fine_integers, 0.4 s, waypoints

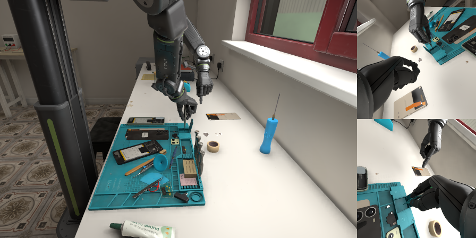R 398 -100 829, 0 5 -100, 76 65 3, 3, tips 12 32 104, 20 47 106, 5 48 106, -8 34 52, -18 34 47. L 484 54 850, -6 0 -100, -13 99 1, 0, tips 28 -65 79, 24 -89 104, 5 -33 54, -8 -32 49, -18 -31 46. Base. Camera 324 -808 1180, 6 89 -45, 100 -6 2
39812,-10033,82851,-13061,-28348,-695,281,1239,3207,10424,2013,4676,10561,539,4819,10572,-794,3445,5172,-1816,3354,4674,48398,5366,85042,1948,-30792,-93,0,2769,-6517,7911,2361,-8915,10421,463,-3338,5369,-790,-3174,4938,-1823,-3130,4621,0,0,0

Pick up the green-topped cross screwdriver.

39873,-10013,83081,-13053,-28356,-691,0,1335,3639,10327,2023,4483,10551,536,4640,10490,-797,3453,5161,-1797,3356,4667,48380,5368,85046,1948,-30787,-89,0,2774,-6530,7892,2399,-9231,10228,460,-3340,5360,-791,-3177,4930,-1807,-3134,4612,-6,-8,1
